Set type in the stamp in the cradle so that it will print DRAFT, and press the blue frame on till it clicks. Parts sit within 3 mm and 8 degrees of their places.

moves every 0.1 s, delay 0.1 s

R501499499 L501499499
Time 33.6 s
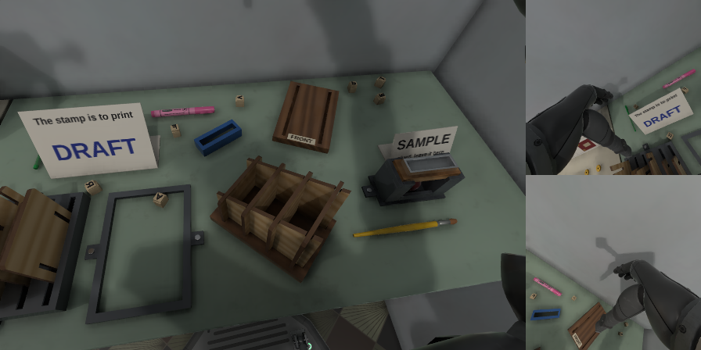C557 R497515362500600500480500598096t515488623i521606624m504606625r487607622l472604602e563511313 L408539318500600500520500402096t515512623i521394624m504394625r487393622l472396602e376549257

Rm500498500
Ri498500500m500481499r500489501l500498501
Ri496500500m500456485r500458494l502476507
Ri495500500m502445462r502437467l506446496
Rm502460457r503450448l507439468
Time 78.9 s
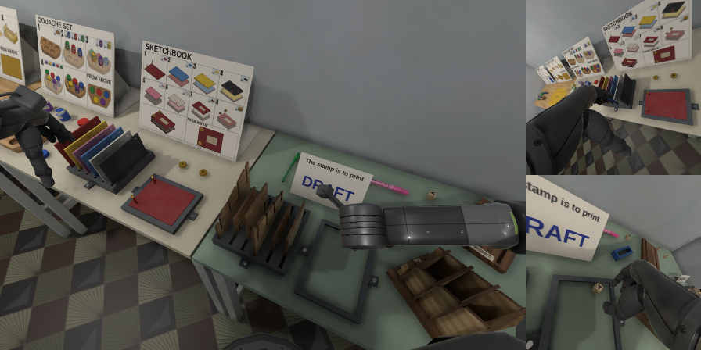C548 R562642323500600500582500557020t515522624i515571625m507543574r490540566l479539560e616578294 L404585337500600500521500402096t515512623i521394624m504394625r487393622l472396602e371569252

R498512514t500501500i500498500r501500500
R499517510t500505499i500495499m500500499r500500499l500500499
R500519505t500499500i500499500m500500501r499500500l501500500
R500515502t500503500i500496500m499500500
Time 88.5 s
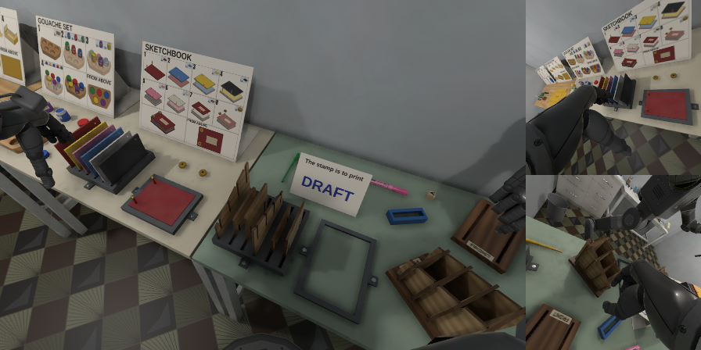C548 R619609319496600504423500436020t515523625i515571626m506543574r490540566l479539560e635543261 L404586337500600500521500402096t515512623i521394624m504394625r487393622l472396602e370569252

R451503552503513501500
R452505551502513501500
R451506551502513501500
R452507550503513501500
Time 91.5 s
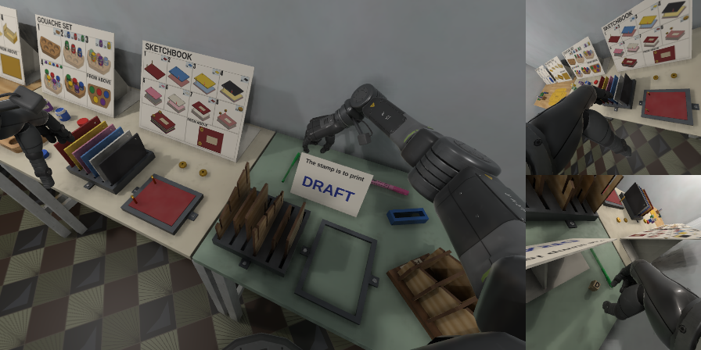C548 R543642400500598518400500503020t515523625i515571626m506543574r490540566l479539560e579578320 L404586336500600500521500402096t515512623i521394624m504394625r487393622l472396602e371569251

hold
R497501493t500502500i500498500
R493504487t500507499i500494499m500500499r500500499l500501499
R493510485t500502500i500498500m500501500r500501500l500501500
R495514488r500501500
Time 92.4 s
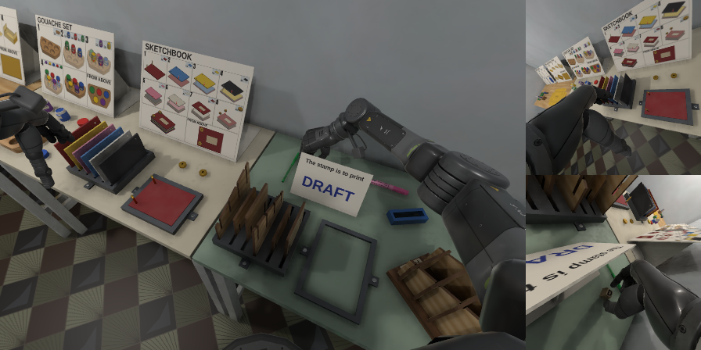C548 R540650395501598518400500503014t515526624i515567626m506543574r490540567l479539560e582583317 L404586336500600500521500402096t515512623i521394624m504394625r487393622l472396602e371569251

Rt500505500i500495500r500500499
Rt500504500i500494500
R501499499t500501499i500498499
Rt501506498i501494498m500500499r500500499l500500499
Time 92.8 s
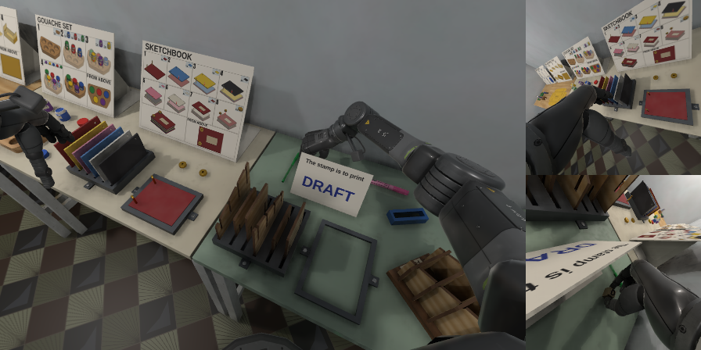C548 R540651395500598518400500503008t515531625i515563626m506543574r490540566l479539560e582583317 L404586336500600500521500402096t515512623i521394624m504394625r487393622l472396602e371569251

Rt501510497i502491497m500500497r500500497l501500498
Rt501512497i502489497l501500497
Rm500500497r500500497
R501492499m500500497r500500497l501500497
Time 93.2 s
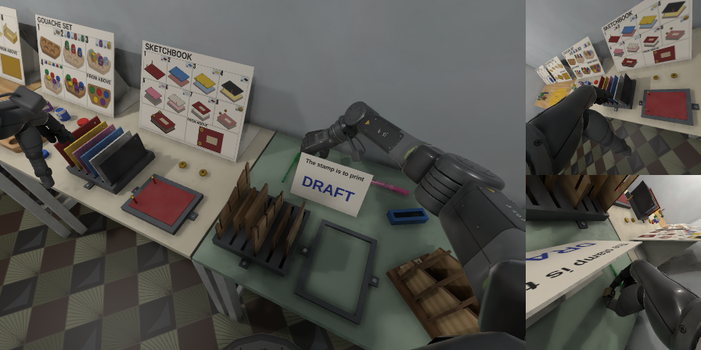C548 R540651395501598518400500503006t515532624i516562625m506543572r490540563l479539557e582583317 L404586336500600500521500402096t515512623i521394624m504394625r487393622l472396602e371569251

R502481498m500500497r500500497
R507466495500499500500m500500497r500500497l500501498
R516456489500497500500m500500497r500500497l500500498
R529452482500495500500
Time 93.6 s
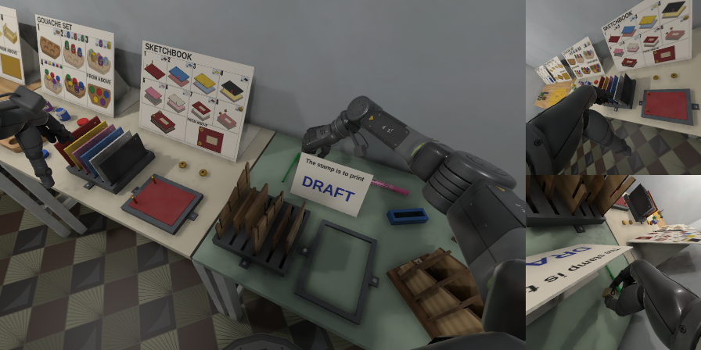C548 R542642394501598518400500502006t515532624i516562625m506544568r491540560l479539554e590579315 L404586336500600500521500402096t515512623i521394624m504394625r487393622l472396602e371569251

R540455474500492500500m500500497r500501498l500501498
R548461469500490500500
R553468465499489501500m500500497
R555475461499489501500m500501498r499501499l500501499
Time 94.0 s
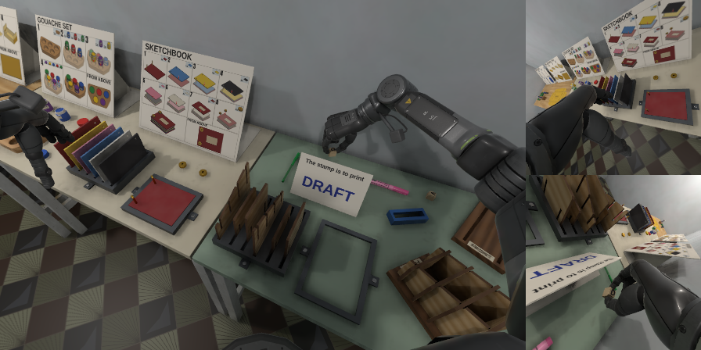C548 R555627385499598519400501493006t515532624i516562625m507544565r491541558l479540552e603574309 L404586336500600500521500402096t515512623i521394624m504394625r487393622l472396602e371569251

R555479459499488500500
R554483458499488500500
R554485457499488500500r500501499l500501499
R554489455499488500500
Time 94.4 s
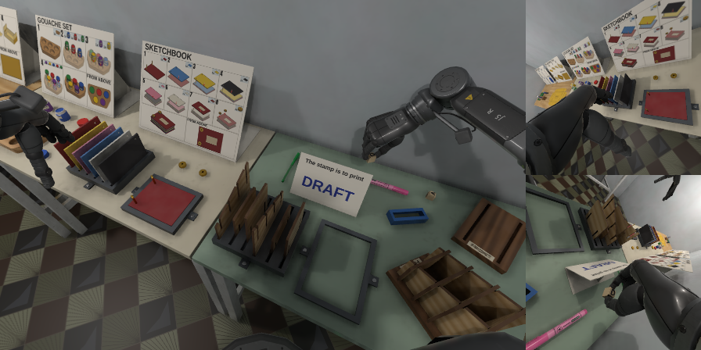C548 R579618368496598518403500476007t515532624i516562625m507545563r490541557l478541551e621566293 L404586337500600500521500402096t515512623i521394624m504394625r487393622l472396602e371569251

R554490454499487500500
R552492453499487501500
R551493451499487501500
R551495450500488500500
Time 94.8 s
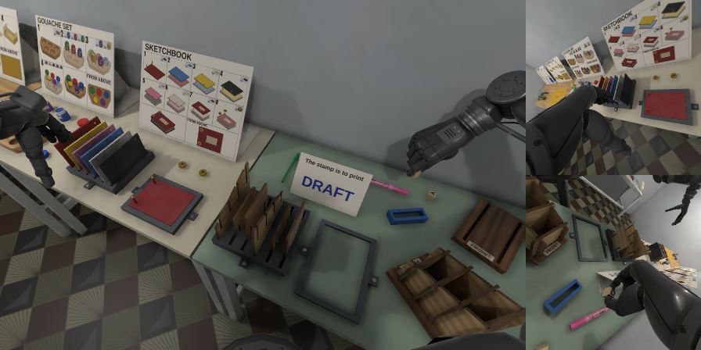C548 R599615350493598517408500460007t515532624i516562625m507545563r490542556l478542551e630558278 L404586337500600500521500402096t515512623i521394624m504394625r487393622l472396602e370569252

R550496449500488500500
R549497448499487500500
R547498447499487500500
R546500447499487500500
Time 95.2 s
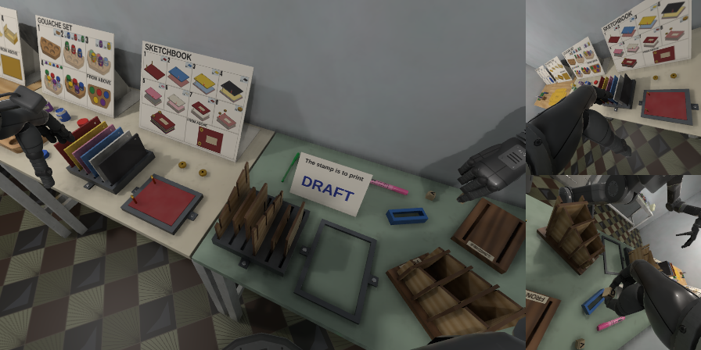C548 R619613330490598516417500445007t515532624i516562625m507545563r490542556l478542551e634547265 L404585337500600500521500402096t515512623i521394624m504394625r487393622l472396602e370569252

R545500446500488500500
R543501445500488500500e502478475
R542502444499488499500
R540503445499488499500
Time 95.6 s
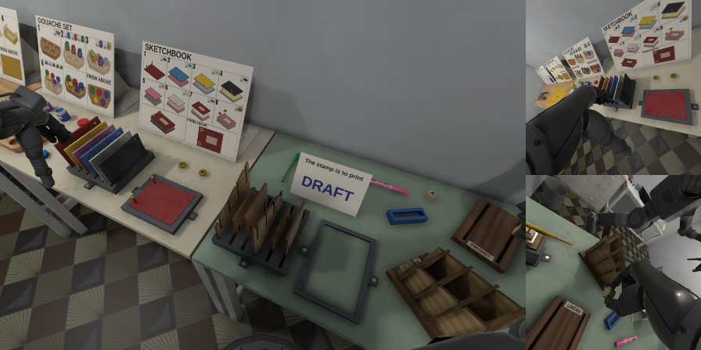C548 R635614312487598514425500433007t515532624i516562625m507545563r490542556l478542551e635539257 L404585337500600500521500402096t515512623i521394624m504394625r487393622l472396602e370569252

R540504443499488499500
R538505443500488500500
R537507442500487500500
R534508445500488500500
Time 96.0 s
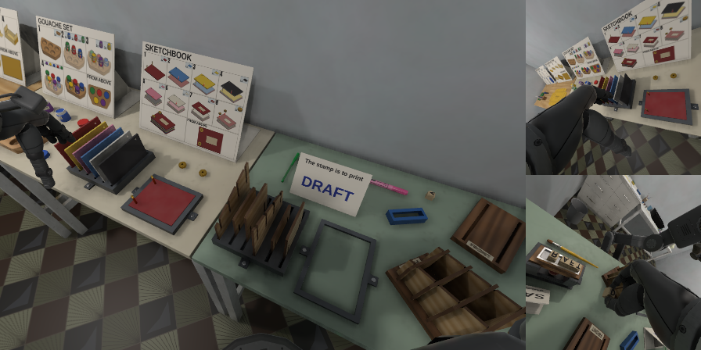C548 R651616289486598512437500422007t515532624i516562625m507545563r490542556l478542551e634532250 L404586337500600500521500402096t515512623i521394624m504394625r487393622l472396602e370569252

R530509448499489499500t502511497r500501500
R524510457499491499500
R516510470499494499500
R508508484500497500500e501505497
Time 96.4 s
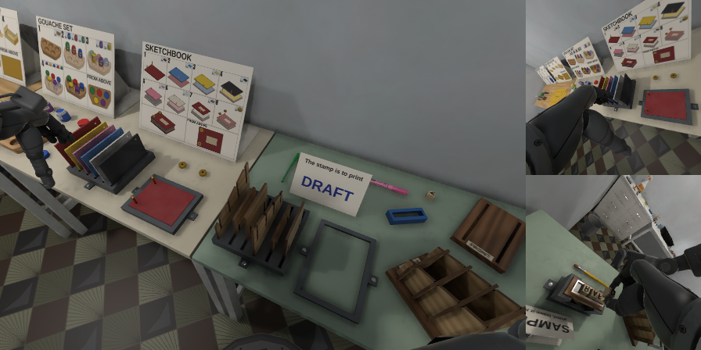C548 R663620269484598510449500414007t515532624i516562625m507545563r490543556l478542551e634529247 L404586337500600500521500402096t515512623i521394624m504394625r487393622l472396602e370569252

R503504494
R500500499
R499498501499500499500
hold
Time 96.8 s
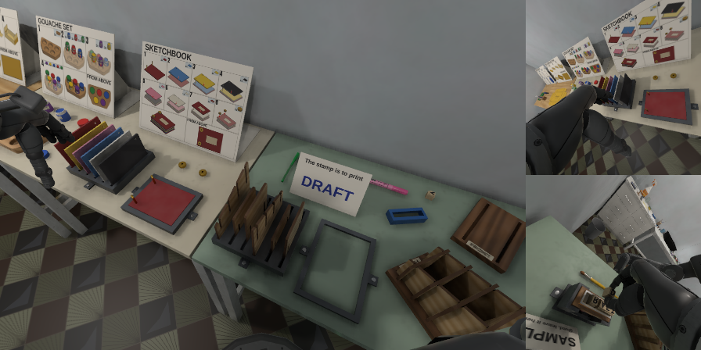C548 R666622264484598509452500412007t516532624i516562625m507545563r490543556l478542551e634530246 L404585337500600500521500402096t515512623i521394624m504394625r487393622l472396602e370569252

hold
hold
hold
R498499501
R497499502
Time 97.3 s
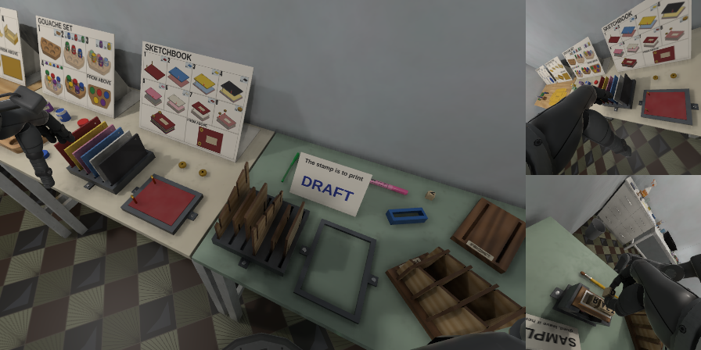C548 R666622264484598509452500412007t516532624i516562625m507545563r490543556l478542551e634530246 L404585337500600500521500402096t515512623i521394624m504394625r487393622l472396602e370569252

hold
hold
hold
R510499501500498500500
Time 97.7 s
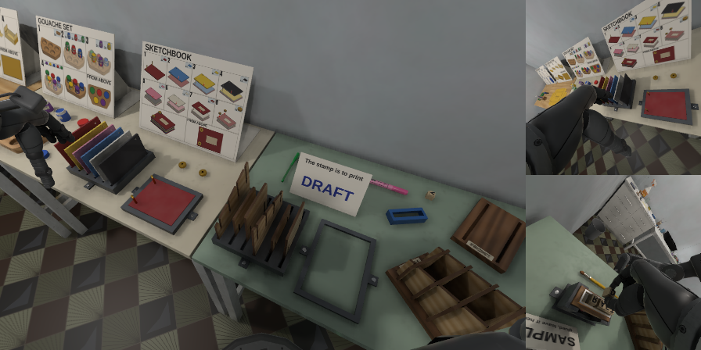C548 R665623264484598509452500412007t516532624i516562625m507545563r490543556l478542551e634530246 L404585337500600500521500402096t515512623i521394624m504394625r487393622l472396602e370569252

R520499502500496500500
R524501503500495500500
R521503502500496500500
R512507501
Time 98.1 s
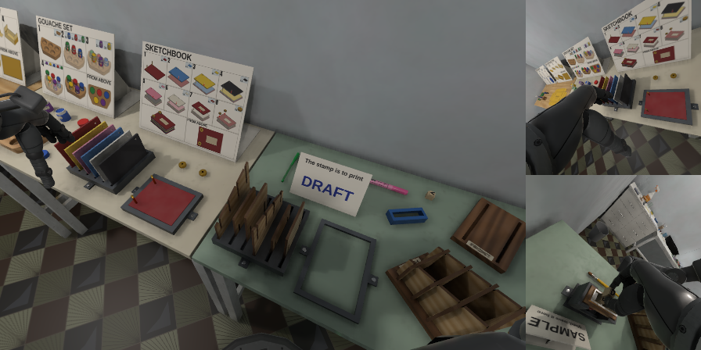C548 R674623265483598508457500410007t516532624i516562625m507545563r490543556l478542551e635535251 L404585337500600500521500402096t515512623i521394624m504394625r487393622l472396602e370569252

R503509501
R498510502
R497509501
R495506502
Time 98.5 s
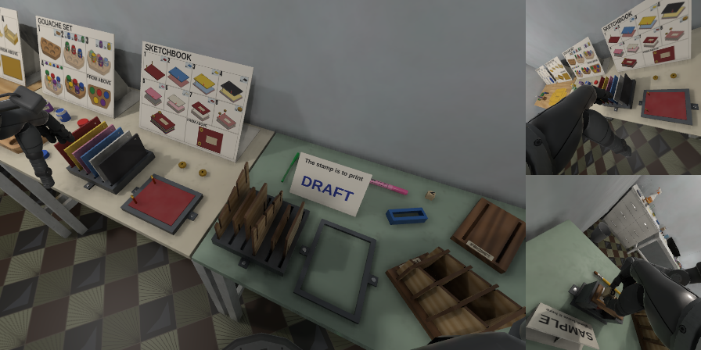C548 R675627265483598508457500410007t516532624i516562625m507545563r490543556l478542551e635538253 L404585337500600500521500402096t515512623i521394624m504394625r487393622l472396602e370569252

R494502503
R494500503
R495500502
R497502501
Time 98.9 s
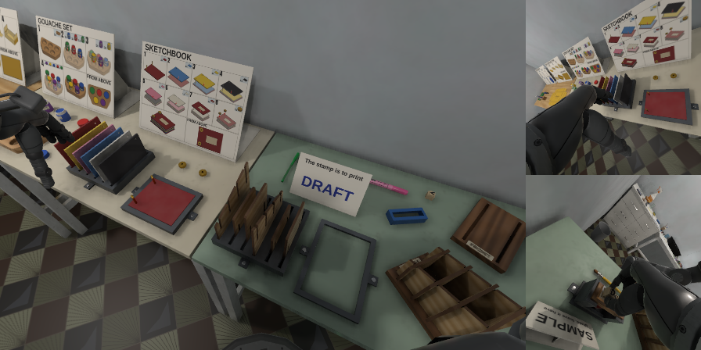C548 R673629266483598508457500410007t516532624i516562625m507545563r490543556l478542551e635538253 L404585337500600500521500402096t515512623i521394624m504394625r487393622l472396602e370569252

R499504501
R499506501
R499505501
R499503500
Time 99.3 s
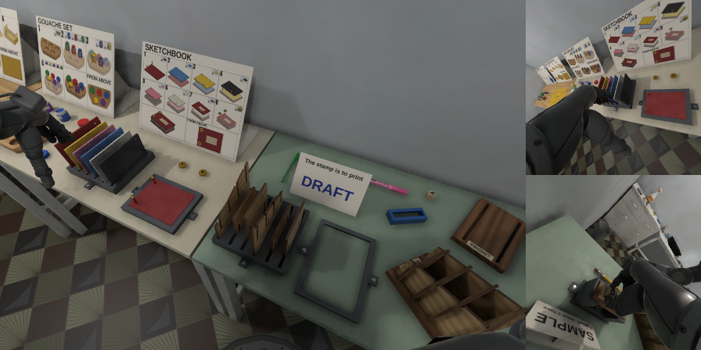C548 R673631266483598508457500410007t516532624i516562625m507545563r490543556l478542551e635539254 L404585337500600500521500402096t515512623i521394624m504394625r487393622l472396602e370569252

hold
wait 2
R500499500
hold
hold
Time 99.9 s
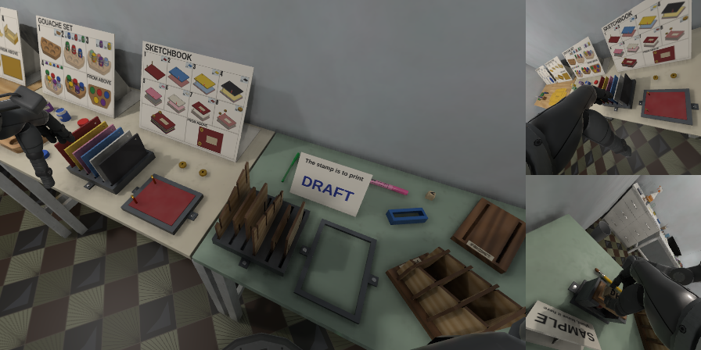C548 R673631266483598508457500410007t516532624i516562625m507545563r490543556l478542551e636540254 L404585337500600500521500402096t515512623i521394624m504394625r487393622l472396602e370569252

hold
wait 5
Rt500506499i500495499
Rt500501500i500499500
Rt500499500i500501500
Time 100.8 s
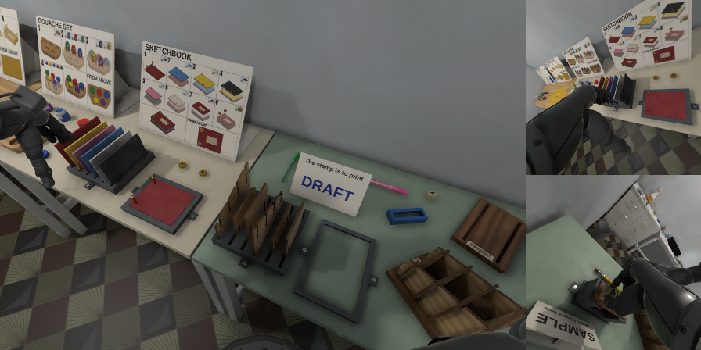C548 R673631266483598508457500410007t515531625i516562626m507545563r490543556l478542551e635540254 L404585337500600500521500402096t515512623i521394624m504394625r487393622l472396602e370569252

Rt500499500i500502500
Rt500498500i500502500
Rt500497500i500503500
Rt500496500i500504500
hold
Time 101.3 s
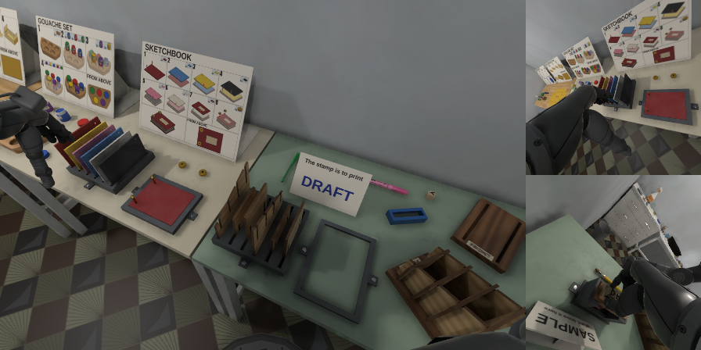C548 R673631266483598508457500410012t515528625i516565626m507545563r490543556l478542551e635539254 L404585337500600500521500402096t515512623i521394624m504394625r487393622l472396602e370569252

Rm500499503r500499502l500499502
Rm500500506r500497504l500499503
R498492501t500496500i500504500m500500506r500498506l501498506
R498483502t500490500i500509500m500500506r500500504l500499503
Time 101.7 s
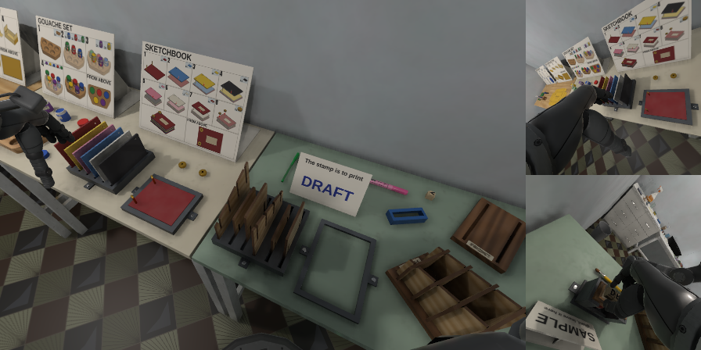C548 R673631266483598508457500410016t515526625i516568626m507544567r490541559l478541553e635539254 L404585337500600500521500402096t515512623i521394624m504394625r487393622l472396602e370569252

R496475508500499499500t500490500i500510500m500499505r500500503
R491474520500497499500m500499504r500500502l500500502
R484478535499495499500r500500502
R477484551499493498500r500500502
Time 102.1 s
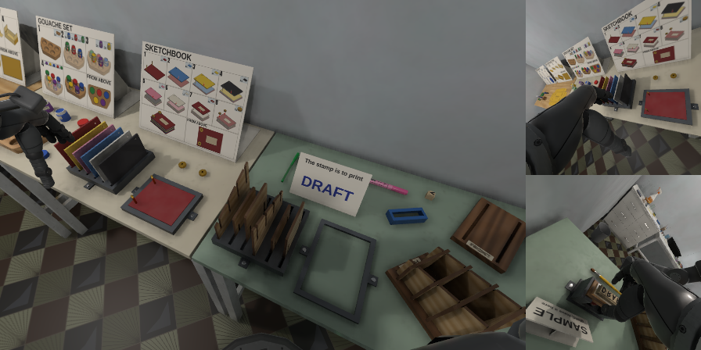C548 R671623269484598508459501409030t515516625i516578626m507543573r490541563l478540556e635535252 L404585337500600500521500402096t515512623i521394624m504394625r487393622l472396602e370569252

R471490561499492497500r500500502l500500502
R466494564499491497500
R462498562499491497500
R459501560499491497500l501499501
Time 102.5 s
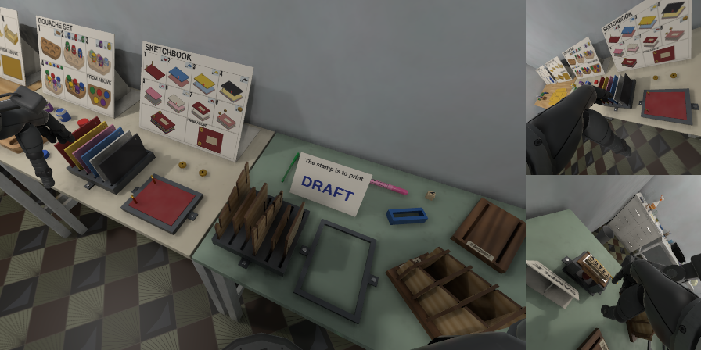C548 R660619294487599504470500405031t515515625i516579626m507543574r490541565l478540559e635540259 L404585337500600500521500402096t515512623i521394624m504394625r487393622l472396602e370569252

R456504558499491497500
R453507556500491497500
R451509553500491497500
R448511550500491497500e485532539
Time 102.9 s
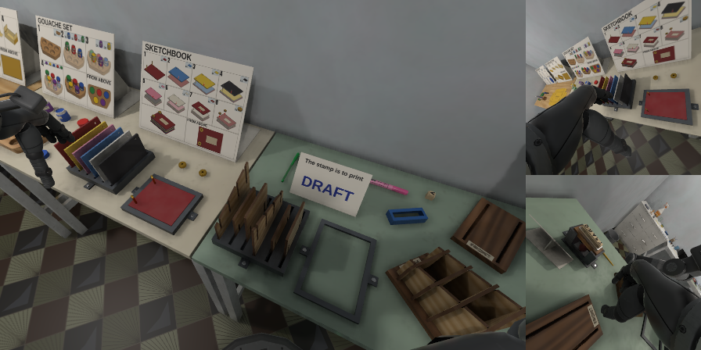C548 R643621316491600502482500402031t515515625i516579626m507543574r490541566l479539560e632554272 L404585337500600500521500402096t515512623i521394624m504394625r487393622l472396602e370569252

R446512546500491497500e481527542
R444513543500491496500e478520542
R441517539500491496500e475518541
R441520536501491497500e472515542
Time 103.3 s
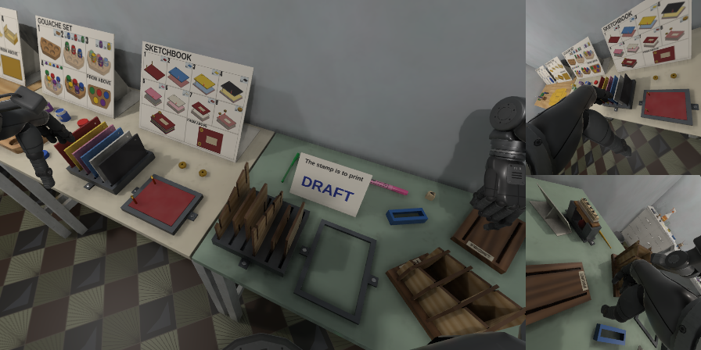C548 R622626334496600500495499400031t515515625i516579626m507543574r490541566l479539560e624564289 L404586337500600500521500402096t515512623i521394624m504394625r487393622l472396602e370570252

R443523532501491498500e470510540
R449526526500493498500e468511537
R459527519500495498500
R474524510501497499500
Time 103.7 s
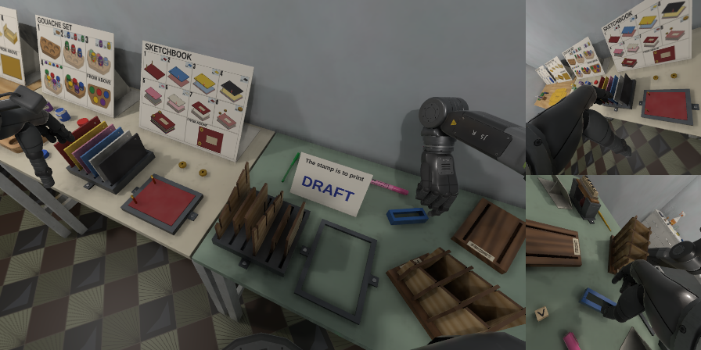C548 R601636347499600499505499400031t515515625i516579626m507543574r490541566l479539560e612569303 L404586337500600500521500402096t515512623i521394624m504394625r487393622l472396602e371569251

R489517504501498499500
R497508500
hold
R500499499
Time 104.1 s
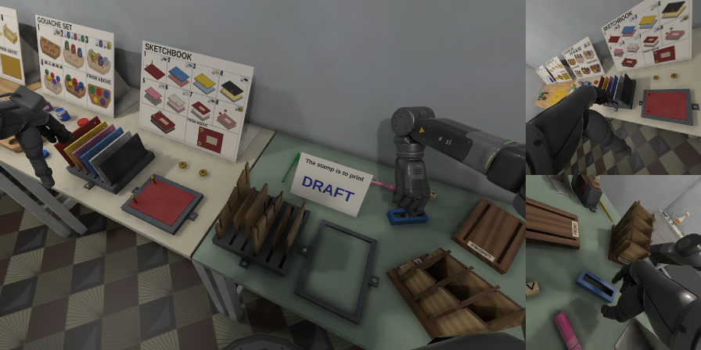C548 R596642349501600500508500400031t515515625i516579626m507543574r490541566l479539560e609571305 L404586336500600500521500402096t515512623i521394624m504394625r487393622l472396602e371569251

hold
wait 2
R500498498
R501498497
hold
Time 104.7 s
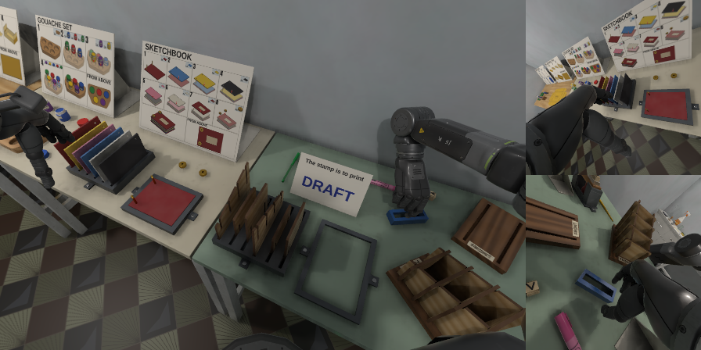C548 R596642349500600500508500400031t515515625i516579626m507543574r490541566l479539560e610571304 L404586337500600500521500402096t515512623i521394624m504394625r487393622l472396602e371569251

hold
hold
R506501496t500502500i500498500
R512504493t500506499i500494499
